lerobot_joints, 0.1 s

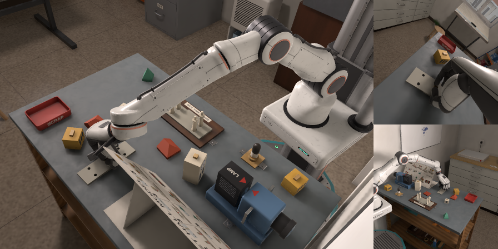R joints 10 49 66 -56 68 70, 773 -234 8, -1 6 -100, 16 -98 -6, 0, tips 25 50 155, 26 80 157, 9 61 105, -14 57 94, -31 55 84. Torso joints 429. Camera 964 373 849, -44 -52 -73, -80 60 6
{"j1.pos": 10.4, "j2.pos": 49.4, "j3.pos": 66.1, "j4.pos": -56.1, "j5.pos": 68.0, "j6.pos": 70.2, "grip.pos": 0, "thumb_x.pos": 24.5, "thumb_y.pos": 50.4, "thumb_z.pos": 155.4, "index_x.pos": 26.0, "index_y.pos": 80.0, "index_z.pos": 157.5, "middle_x.pos": 8.7, "middle_y.pos": 61.3, "middle_z.pos": 105.2, "ring_x.pos": -14.3, "ring_y.pos": 57.1, "ring_z.pos": 93.9, "little_x.pos": -30.6, "little_y.pos": 55.2, "little_z.pos": 84.4, "t1.pos": 428.9}

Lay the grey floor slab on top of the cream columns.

{"j1.pos": 10.7, "j2.pos": 48.8, "j3.pos": 66.5, "j4.pos": -55.8, "j5.pos": 67.4, "j6.pos": 69.1, "grip.pos": 0, "thumb_x.pos": 24.5, "thumb_y.pos": 53.3, "thumb_z.pos": 152.5, "index_x.pos": 25.9, "index_y.pos": 76.9, "index_z.pos": 154.4, "middle_x.pos": 8.7, "middle_y.pos": 61.3, "middle_z.pos": 101.2, "ring_x.pos": -14.3, "ring_y.pos": 57.1, "ring_z.pos": 89.9, "little_x.pos": -29.6, "little_y.pos": 56.2, "little_z.pos": 80.4, "t1.pos": 428.8}
